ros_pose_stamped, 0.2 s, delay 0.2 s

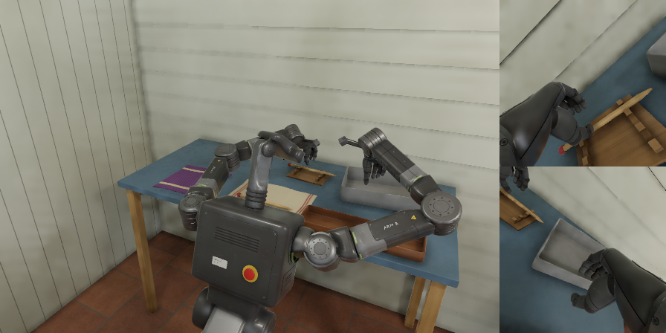R 540 -263 992, 7 0 -100, 100 -5 7, 41, tips 15 19 124, 21 75 125, 4 75 125, -12 76 122, -27 78 109. L 779 39 911, 22 -4 -97, -96 17 -23, 32, tips 15 -23 124, 21 -70 125, 4 -70 125, -13 -71 121, -28 -72 109. Base. Camera -684 -408 1570, 80 43 -42, 47 -88 0
right_pose: {position: {x: 0.5401, y: -0.2631, z: 0.9921}, orientation: {x: 0.725, y: 0.687, z: 0.026, w: 0.024}}
right_gripper: {position: 0.0415}
right_thumb: {thumb_x: 0.0151, thumb_y: 0.0189, thumb_z: 0.1241}
right_index: {index_x: 0.0210, index_y: 0.0752, index_z: 0.1254}
right_middle: {middle_x: 0.0041, middle_y: 0.0755, middle_z: 0.1251}
right_ring: {ring_x: -0.0124, ring_y: 0.0760, ring_z: 0.1218}
right_little: {little_x: -0.0275, little_y: 0.0784, little_z: 0.1091}
left_pose: {position: {x: 0.7789, y: 0.0390, z: 0.9107}, orientation: {x: -0.636, y: 0.763, z: -0.088, w: 0.073}}
left_gripper: {position: 0.0319}
left_thumb: {thumb_x: 0.0150, thumb_y: -0.0233, thumb_z: 0.1241}
left_index: {index_x: 0.0211, index_y: -0.0704, index_z: 0.1252}
left_middle: {middle_x: 0.0037, middle_y: -0.0701, middle_z: 0.1253}
left_ring: {ring_x: -0.0126, ring_y: -0.0710, ring_z: 0.1214}
left_little: {little_x: -0.0280, little_y: -0.0724, little_z: 0.1091}
base: {forward: 0.0000, left: 0.0000, turn_left: 0.000}

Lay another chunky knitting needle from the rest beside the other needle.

right_pose: {position: {x: 0.5406, y: -0.2633, z: 0.9917}, orientation: {x: 0.725, y: 0.687, z: 0.026, w: 0.023}}
right_gripper: {position: 0.0418}
right_thumb: {thumb_x: 0.0152, thumb_y: 0.0188, thumb_z: 0.1242}
right_index: {index_x: 0.0209, index_y: 0.0755, index_z: 0.1254}
right_middle: {middle_x: 0.0041, middle_y: 0.0750, middle_z: 0.1250}
right_ring: {ring_x: -0.0124, ring_y: 0.0758, ring_z: 0.1217}
right_little: {little_x: -0.0274, little_y: 0.0782, little_z: 0.1091}
left_pose: {position: {x: 0.7742, y: 0.0462, z: 0.8790}, orientation: {x: -0.647, y: 0.754, z: -0.085, w: 0.074}}
left_gripper: {position: 0.0305}
left_thumb: {thumb_x: 0.0151, thumb_y: -0.0248, thumb_z: 0.1241}
left_index: {index_x: 0.0211, index_y: -0.0694, index_z: 0.1252}
left_middle: {middle_x: 0.0037, middle_y: -0.0687, middle_z: 0.1253}
left_ring: {ring_x: -0.0126, ring_y: -0.0700, ring_z: 0.1214}
left_little: {little_x: -0.0279, little_y: -0.0710, little_z: 0.1091}
